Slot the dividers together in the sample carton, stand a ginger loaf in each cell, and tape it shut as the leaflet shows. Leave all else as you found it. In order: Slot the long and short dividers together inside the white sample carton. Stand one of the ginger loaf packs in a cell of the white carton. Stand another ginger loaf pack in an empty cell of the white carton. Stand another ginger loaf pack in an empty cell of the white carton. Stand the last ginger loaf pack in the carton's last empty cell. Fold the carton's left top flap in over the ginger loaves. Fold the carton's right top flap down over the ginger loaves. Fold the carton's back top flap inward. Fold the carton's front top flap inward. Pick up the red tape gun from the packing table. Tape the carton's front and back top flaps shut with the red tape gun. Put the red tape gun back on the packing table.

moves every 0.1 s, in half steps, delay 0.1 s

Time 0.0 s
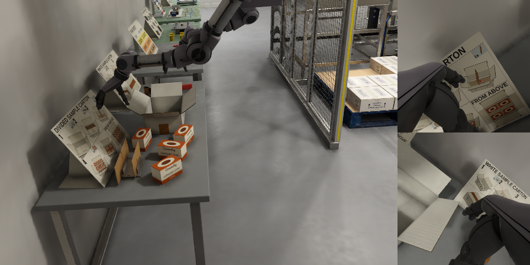C528 R452657734500600500400500499096t515488623i526605624m505606625r484606622l460602603e554585727 L391653613500600500600500501096t515512623i526395624m505394625r484394622l460398603e491591582

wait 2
Lr501511501l500502501
Lr504542494l505524507
Lr505563467l511553495
Lr504552447l512561467
Lr501524456l507540453
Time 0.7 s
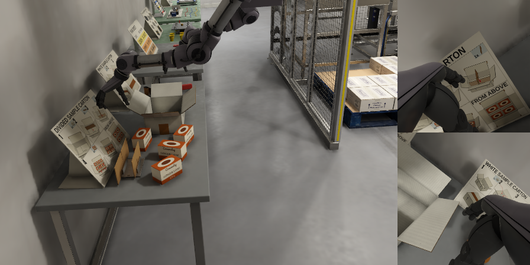C528 R452657734500600500400500499096t515488623i526605624m505606625r484606622l460602603e554585727 L391653613500600500600500501096t515512623i526395624m505394625r488436614l466424610e491591582

Lr500504478l502511465
Lr500501493l499498484
Lr500500495l500499494
hold
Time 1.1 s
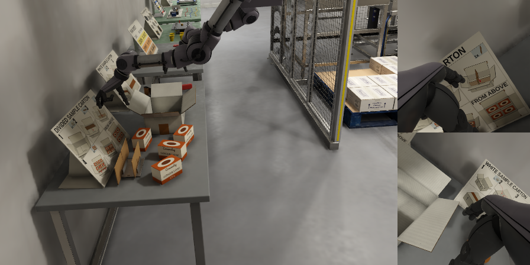C528 R452657734500600500400500499096t515488623i526605624m505606625r484606622l460602603e554585727 L391653613500600500600500501096t515512623i526395624m505394625r489461570l473462563e491591582

Rr501490501l500498501 Lr500499498
Rr504458494l505476507
Rr505437467l511447495
Rr504448447l512439467
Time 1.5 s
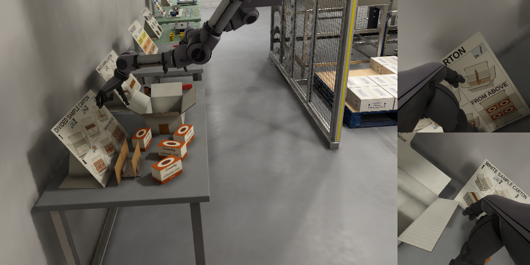C528 R452657734500600500400500499096t515488623i526605624m505606625r485591623l462596606e554585727 L391653613500600500600500501096t515512623i526395624m505394625r489460566l473463560e491591582

Rr501476456l507460453
Rr500495478l502489465
Rr500499493l499502484
Rr500500495l500501494
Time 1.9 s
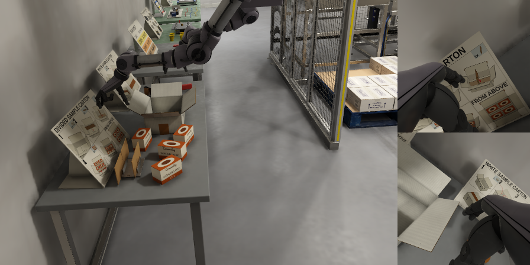C528 R452657734500600500400500499096t515488623i526605624m505606625r489540571l473536566e554585727 L391653613500600500600500501096t515512623i526395624m505394625r489460566l473463560e491591582

R500494500r500501496 L500494500
R500482500e500482500 L500482500e500482500
R500466500e498466499 L500466500e500464500
R500454500e500454503 L497452500e500456500
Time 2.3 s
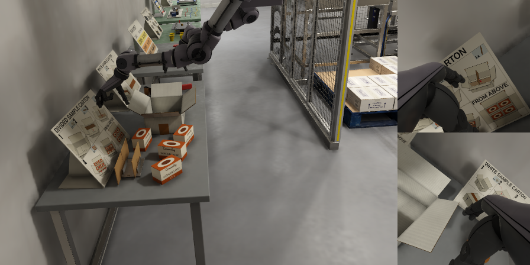C528 R452655734500600500400500499096t515488623i526605624m505606625r489540566l473537560e554583727 L392651613500600500600500501096t515512623i526395624m505394625r489460566l473463560e491590582

R500450500e502452507 L500450500e502460501
R500452500e501454506 L502452501e502460501
R500458500e500458500 L500460500e500460500
R500464500e500462497 L500462500e498458499
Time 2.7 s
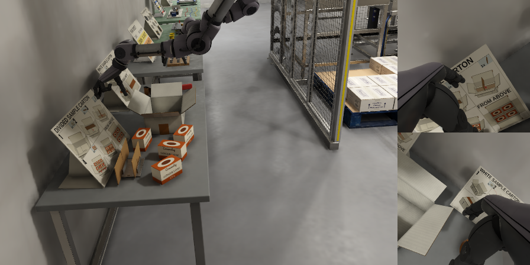C528 R452645734500600500400500499096t515488623i526605624m505606625r489540566l473537560e554573728 L391640613500600500600500501096t515512623i526395624m505394625r489460566l473463560e492580582

R500474500e497468490 L500472500e497458498
R500488500e497484490 L500488500e497474498
hold
hold
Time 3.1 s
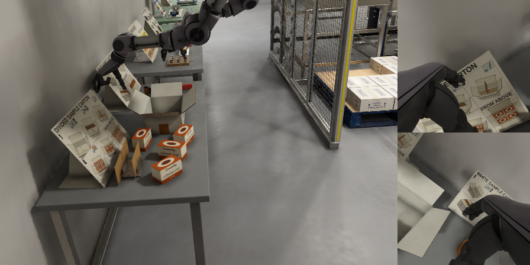C528 R452639734500600500400500499096t515488623i526605624m505606625r489540566l473537560e554567727 L391634613500600500600500501096t515512623i526395624m505394625r489460566l473463560e491572582

hold
hold
hold
L500500497
L497502490498498503500
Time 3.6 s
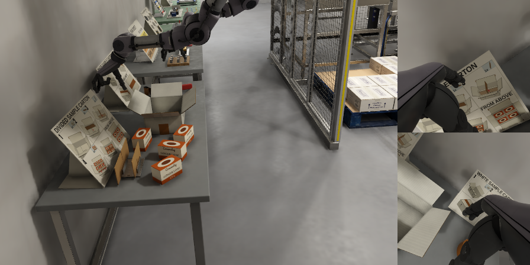C528 R452639734500600500400500499096t515488623i526605624m505606625r489540566l473537560e554567727 L391634613500600500600500501096t515512623i526395624m505394625r489460566l473463560e491573582

L495506481492496507500
L495510471488494509500
L492512461486494512500
L491512453483494515500
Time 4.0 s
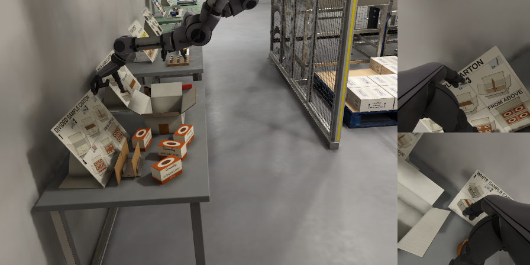C528 R452639734500600500400500499096t515488623i526605624m505606625r489540566l473537560e554567727 L390636607495600494600505504096t515512623i526395624m505394625r489460566l473463560e492573581

L488512446481492518500
L488510440479494521500
L488508433475496523500
L491506430473496525500
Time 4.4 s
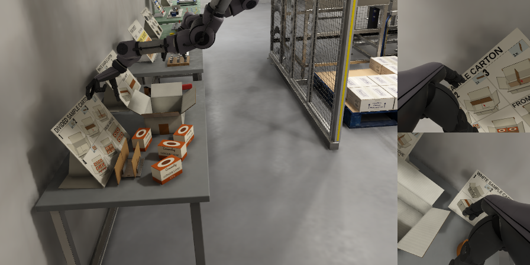C528 R452639734500600500400500499096t515488623i526605624m505606625r489540566l473537560e554567727 L387638594482596479598520506096t515512623i526395624m505394625r489460566l473463560e495576579

L492502428471500528500
L495496431468504529500
L496490436468508529500
L495486441470514530500
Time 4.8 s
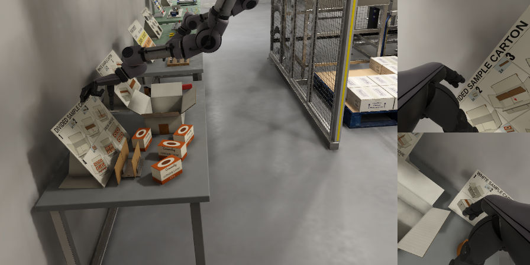C528 R452639734500600500400500499096t515488623i526605624m505606625r489540566l473537560e554567727 L385638578462583459591541499096t515512623i526395624m505394625r489460566l473463560e500579577

L494478452476518532500
L490468467487524533500
L484458485499530532500
L482458497508536526500
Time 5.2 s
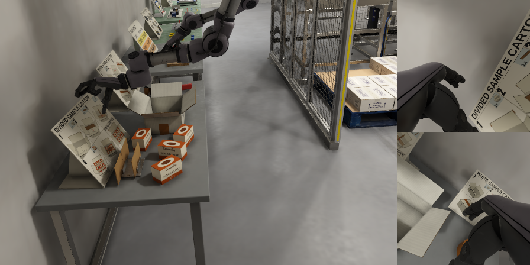C528 R452639734500600500400500499096t515488623i526605624m505606625r489540566l473537560e554567727 L382631569438565457577560478096t515512623i526395624m505394625r489460566l473463560e506582573

L486462509515538517500e507504485
L496470512518538506500e507504488
L505480514520534497500e508506486
L512492507518530486500
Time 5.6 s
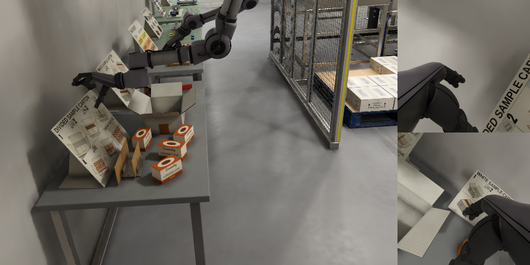C528 R452639734500600500400500499096t515488623i526605624m505606625r489540566l473537560e554567727 L379624572423562484563570466096t515512623i526395624m505394625r489460566l473463560e508583570

L517502501517526478500
L523508493515520471500
L529514482512514464500
L531518473509506462500
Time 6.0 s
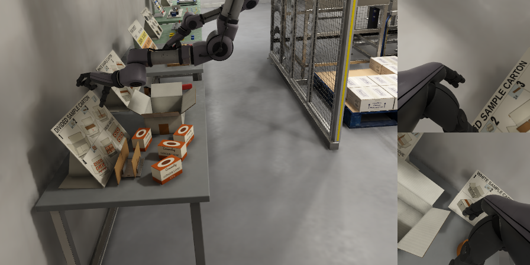C528 R452639734500600500400500499096t515488623i526605624m505606625r489540566l473537560e554567727 L384625573435576505569562462096t515512623i526395624m505394625r489460566l473463560e509585566

L531518466508498460500
L535518461506492459500
L535514454504486462500
L532512451501480466500
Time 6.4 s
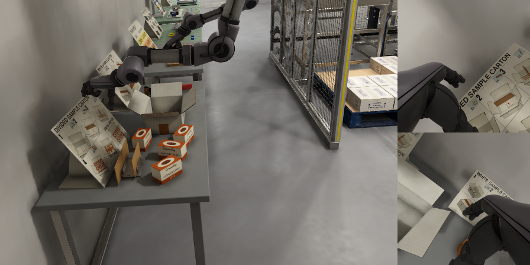C528 R452639734500600500400500499096t515488623i526605624m505606625r489540566l473537560e554567727 L392630565460591509585541467096t515512623i526395624m505394625r489460566l473463560e510585563

L529508452501476468500
L527504455501476473500
L526502457498476476500
L522500461497478480500
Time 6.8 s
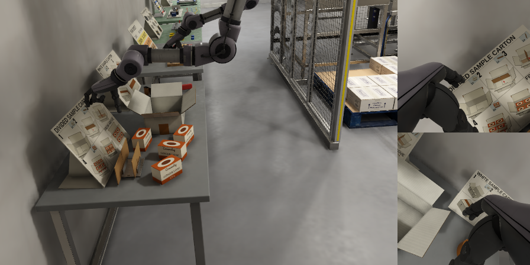C528 R452639734500600500400500499096t515488623i526605624m505606625r489540566l473537560e554567727 L399632554480598504596521483096t515512623i526395624m505394625r489460566l473463560e511585560

L517498468497480485500
L514496475496484489500
L509498482498488493500
L506500489499494494500
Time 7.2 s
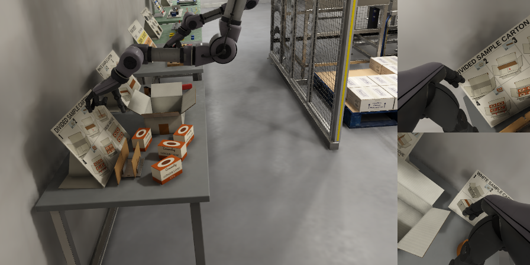C528 R452639734500600500400500499096t515488623i526605624m505606625r489540566l473537560e554567727 L403631548490599500599510496096t515512623i526395624m505394625r489460566l473463560e512586559

L504500495500498497500
hold
L500500500
hold
